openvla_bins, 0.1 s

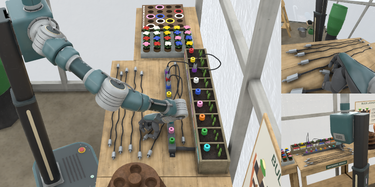R 27 188 1546, -24 87 44, -69 -47 55, 14, tips 17 26 106, 17 67 107, 7 44 74, -10 40 66, -22 39 59. Base. Camera 1192, -3 -74 -67

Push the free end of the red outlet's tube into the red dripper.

128 132 132 128 128 128 37 128 128 128 128 128 128 128 128 128 128 128 128 128 128 128 128 128 128
